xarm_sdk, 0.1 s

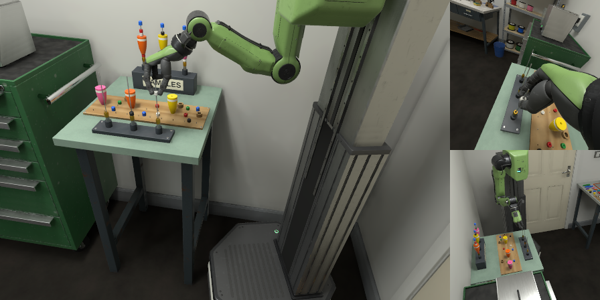R 430 -159 156, 12 26 -96, 91 -41 0, 7, tips 15 35 124, 24 57 126, 6 58 125, -10 41 61. Base. Camera 360 676 548, -14 -80 -59, -99 13 7
arm.set_servo_cartesian([429.9, -159.4, 155.8, 179.9, -16.5, 66.0])
arm.set_gripper_position(65)
arm.move_thumb(15.0, 35.3, 124.0)
arm.move_index(23.5, 57.1, 125.5)
arm.move_middle(6.0, 58.2, 124.9)
arm.move_ring(-10.0, 41.3, 60.9)
base.move(0.0, 0.0, 0.0)

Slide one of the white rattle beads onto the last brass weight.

arm.set_servo_cartesian([429.7, -159.9, 127.9, 179.9, -18.6, 63.5])
arm.set_gripper_position(0)
arm.move_thumb(15.0, 39.3, 122.7)
arm.move_index(23.0, 54.4, 124.7)
arm.move_middle(6.0, 56.3, 124.3)
arm.move_ring(-10.0, 41.3, 61.5)
